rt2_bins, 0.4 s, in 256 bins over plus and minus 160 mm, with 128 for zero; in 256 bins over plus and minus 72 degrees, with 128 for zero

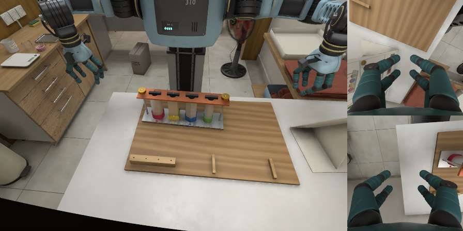R 341 -318 213, 1 2 -100, -1 100 2, 58, tips 19 -37 131, 19 37 131, -19 36 131, -19 -36 131. L 298 448 201, 0 0 -100, -91 -42 0, 19, tips 19 18 131, 19 -18 131, -19 -18 131, -19 18 131. Base. Camera 816 97 608, -63 -14 -76, -16 99 -4

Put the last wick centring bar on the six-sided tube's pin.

0 128 125 122 128 128 128 123 128 128 128 128 128 128 128 128 128 128 128 128 128 128 128 128 128 128 212 128 128 128 128 128 128 128 128 128 128 128 128 128 128 128
